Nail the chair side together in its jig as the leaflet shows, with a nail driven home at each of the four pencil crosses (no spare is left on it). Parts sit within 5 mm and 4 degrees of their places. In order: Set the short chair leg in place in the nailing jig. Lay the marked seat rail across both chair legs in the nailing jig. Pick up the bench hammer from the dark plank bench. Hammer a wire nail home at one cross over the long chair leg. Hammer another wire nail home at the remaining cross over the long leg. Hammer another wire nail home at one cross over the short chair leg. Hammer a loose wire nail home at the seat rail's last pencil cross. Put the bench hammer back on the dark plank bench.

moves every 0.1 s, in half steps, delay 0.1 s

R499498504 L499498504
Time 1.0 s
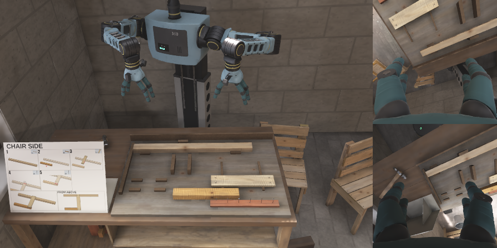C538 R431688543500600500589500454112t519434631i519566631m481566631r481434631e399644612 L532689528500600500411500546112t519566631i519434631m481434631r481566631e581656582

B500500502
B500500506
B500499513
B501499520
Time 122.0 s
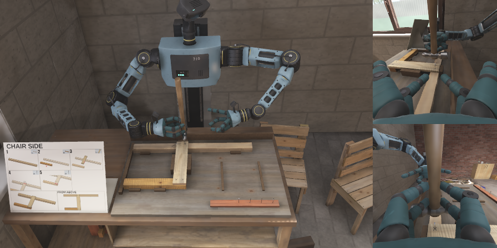C538 R477728536600495497497500400016t519483629i519516630m481517631r481483631e388736607 L512734542402512486486505599112t519591617i519409617m481480631r481520631e612689597

R503550505500500506500e507512504
R493388505499500486500e487482491
R497460503501500496500e494494498
R505606504500498513500e519518503
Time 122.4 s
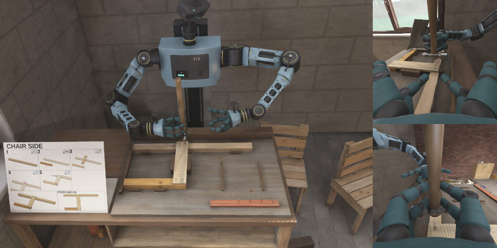C538 R477728536600495497497500400016t519483629i519516630m481517631r481483631e389737607 L512734542402512486486505599112t519591617i519409617m481480631r481520631e613689598

R502550504500498506500e509510502
R493388505499500486500e487480491
R497460503501500496500e493492499
R506606505500500513500e517518504
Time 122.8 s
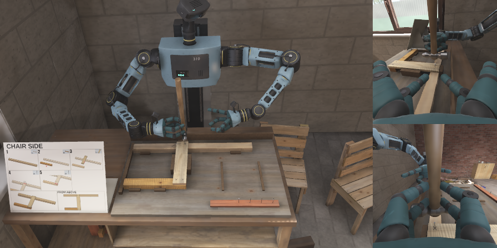C538 R477728536600495497497500400016t519483629i519516630m481517631r481483631e389736607 L512734542402512486486505599112t519591617i519409617m481480631r481520631e612689597

R502548504500500506500e507510504
R493388505500500487500e487482491
R496460502501500496500e494494498
R505606504500500513500e519518503
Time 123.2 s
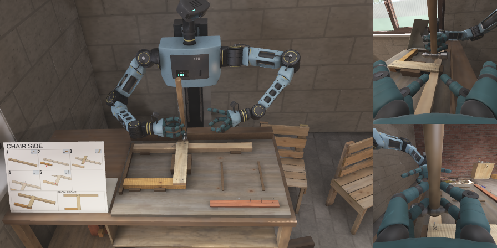C538 R477728536600495497497500400016t519483629i519516630m481517631r481483631e389737607 L512734542402512486486505599112t519591617i519409617m481480631r481520631e613689598

R502548504499500504500e509510502
R493388505499500486500e487480491
R497460503501500496500e493492496
R506606505501498514500e519518503
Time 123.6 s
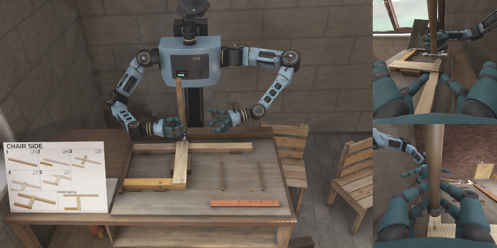C538 R477728536600495497497499400016t519483629i519516630m481517631r481483631e389737607 L512734542402512486486505599112t519591617i519409617m481480631r481520631e613689598

R502548504500500506500e509512502
R493388505499500486500e487482491
R496460502501500496500e493492499
R506606505500498513500e519518503
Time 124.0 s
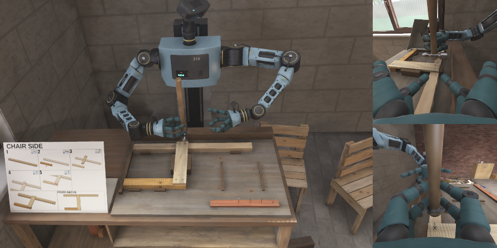C538 R477728536600496497497500400016t519483629i519516630m481517631r481483631e389736607 L512734542402512486486505599112t519591617i519409617m481480631r481520631e613689597

R502548504500500506500e509510502
R493388505499500486500e485482493
R497460503501500496500e493492499
R506608505501500511500e519518503
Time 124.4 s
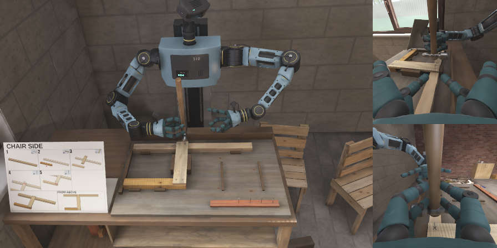C538 R477728536600495497497499400016t519483629i519516630m481517631r481483631e389737607 L512734542402512486486505599112t519591617i519409617m481480631r481520631e613689598

R502550504502500504500
R493388505500500487500
R497460503500500497500
R506606505500498513500e519518503
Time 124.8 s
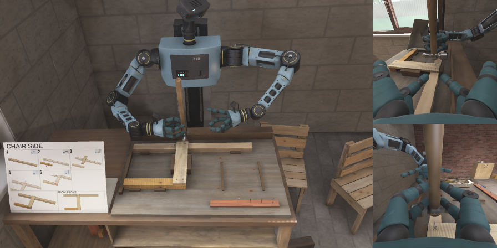C538 R477729536600495497497500400016t519483629i519516630m481517631r481483631e389737607 L512734542402512486486505599112t519591617i519409617m481480631r481520631e613689598

R502548504499500504500e506506502
R493388505499500486500e482478490
R497460503501500496500e491492498
R506606505501498514500e519520503
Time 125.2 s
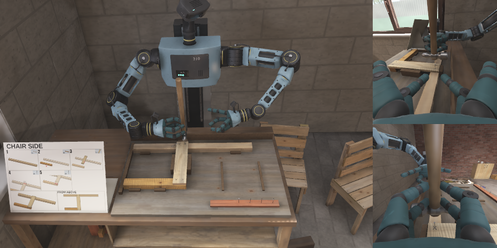C538 R477729536600495497497499400016t519483629i519516630m481517631r481483631e389736607 L512734542402512486486505599112t519591617i519409617m481480631r481520631e613689597

R502548504500500506500e509510502
R493388505499500486500e487480491
R496460502501500496500e493492499
R505606504500498513500e519518503
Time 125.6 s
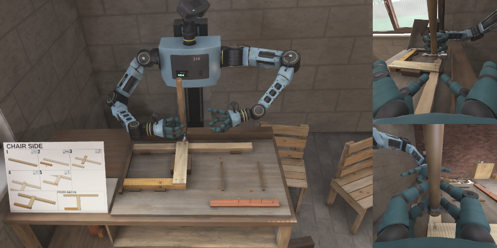C538 R477729536600496497497500400016t519483629i519516630m481517631r481483631e389736607 L512734542402512486486505599112t519591617i519409617m481480631r481520631e612689597

R502548504500500506500e509510502
R493376505499500486500e484478491
R495384506501500490500e481478492
R503498505500498503500e497496497
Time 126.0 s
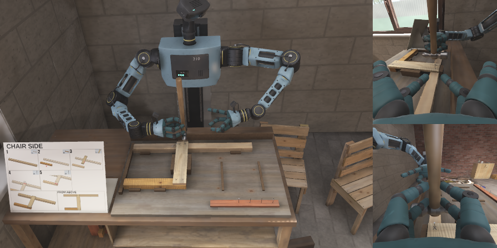C538 R477727536600495497497500400016t519483629i519516630m481517631r481483631e389737607 L512734542402512486486505599112t519591617i519409617m481480631r481520631e613689598

R506582505502500510500
R503582503500500506500
R500550503
R500528503
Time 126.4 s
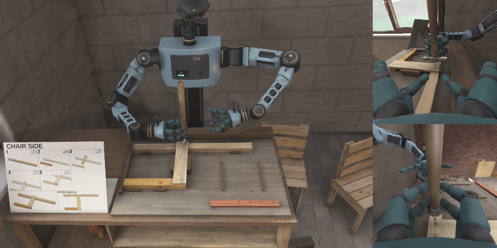C538 R478738537600499497497500400016t519483629i519516630m481517631r481483631e390737608 L512734542402512486486505599112t519591617i519409617m481480631r481520631e613689598

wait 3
R497500503
hold
R497502503
hold
hold
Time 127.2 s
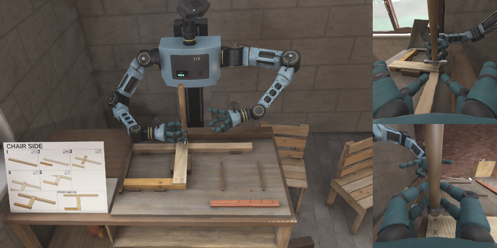C538 R478740537600499497497500400016t519483629i519516630m481517631r481483631e391739608 L512734542402512486486505599112t519591617i519409617m481480631r481520631e613689598

R493414502502500491500
R492362501502500486500
R499482502501500498500e497494495
R509642505501500517500e523522504
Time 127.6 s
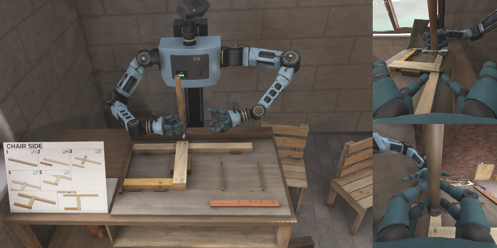C538 R477726536600494497497500400016t519483629i519516630m481517631r481483631e389737607 L512734542402512486486505599112t519591617i519409617m481480631r481520631e613689598

R503562503500500506500e509510502
R495392503500500487500e487480491
R497462503501500496500e491492498
R506606505500498513500e519518503
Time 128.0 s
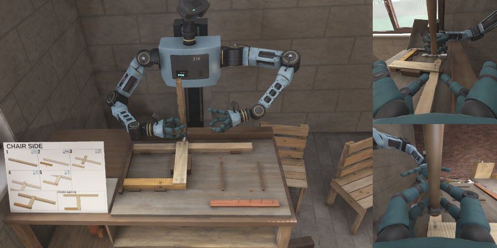C538 R477729536600495497497501400016t519483629i519516630m481517631r481483631e390737607 L512734542402512486486505599112t519591617i519409617m481480631r481520631e613689598

R502548504500500506500e509512502
R493388505499500486500e485482493
R497460503501500496500e493494499
R506606505500498513500e520518504
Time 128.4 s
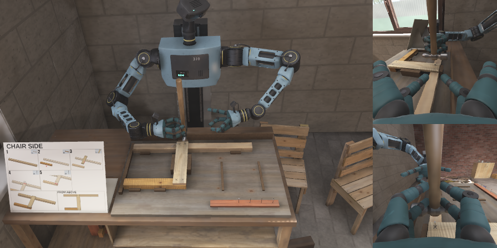C538 R477729536600495497497501400016t519483629i519516630m481517631r481483631e389737607 L512734542402512486486505599112t519591617i519409617m481480631r481520631e613689598

R502548504500500506500e510510503
R493388505500500487500e485480493
R497460503501500496500e491492498
R506606505500500513500e519518503
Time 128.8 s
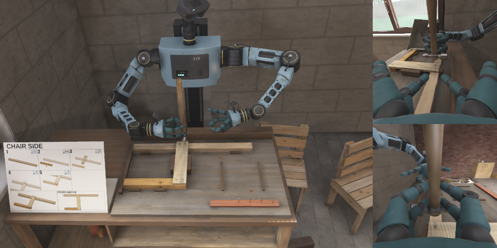C538 R477730536600496497497501400016t519483629i519516630m481517631r481483631e389736607 L512734542402512486486505599112t519591617i519409617m481480631r481520631e612689597

R502548504499500504500e509510502
R493388505499500486500e487482491
R497460503501500496500e494494498
R506606505501498514500e520518501
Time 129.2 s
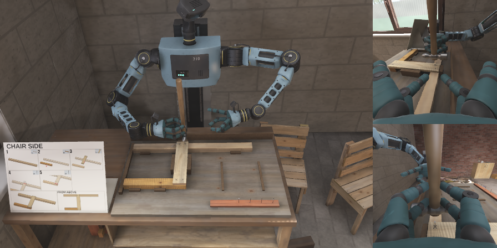C538 R477730536600495497497500400016t519483629i519516630m481517631r481483631e390737608 L512734542402512486486505599112t519591617i519409617m481480631r481520631e613689598

R502548504500500506500e509510502
R493388505499500486500e485482493
R497460503500500494500e494494498
R507606504500498513500e520518501
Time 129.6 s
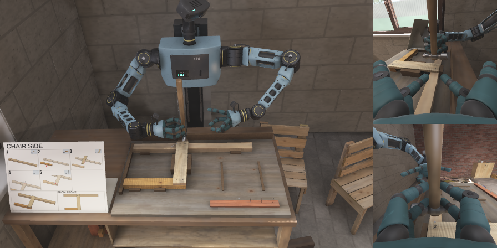C538 R477730536600495497497500400016t519483629i519516630m481517631r481483631e390737608 L512734542402512486486505599112t519591617i519409617m481480631r481520631e613689598

R502548504502500504500e509510502
R493388505500500487500e485480493
R497460503501500496500e493492499
R506606505500500513500e519518503
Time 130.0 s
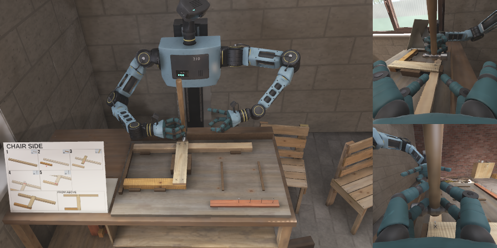C538 R477730536600496497497501400016t519483629i519516630m481517631r481483631e389736607 L512734542402512486486505599112t519591617i519409617m481480631r481520631e612689597

R502548504500500506500e509510502
R493388505499500486500e485482493
R497460503501500496500e493494496
R506606505500498513500e520518501
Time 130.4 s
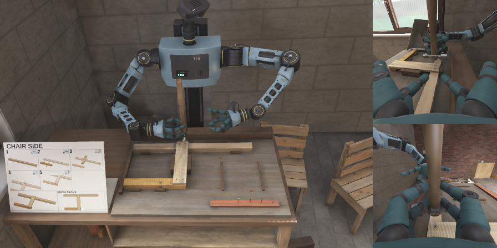C538 R477730536600495497497501400016t519483629i519516630m481517631r481483631e390737608 L512734542402512486486505599112t519591617i519409617m481480631r481520631e612689598

R502548504500500506500e509510502
R493388505499500486500e485480493
R497460503501500496500e494494498
R506606505500498513500e520518501
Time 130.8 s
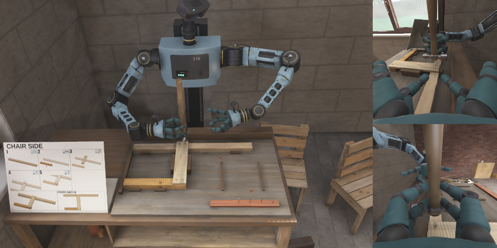C538 R477730536600495497497501400016t519483629i519516630m481517631r481483631e390737608 L512734542402512486486505599112t519591617i519409617m481480631r481520631e613689598

R502548504500500506500e509510502
R493388505500500487500e485482493
R497460503501500496500e494494498
R507606504500500513500e520518501
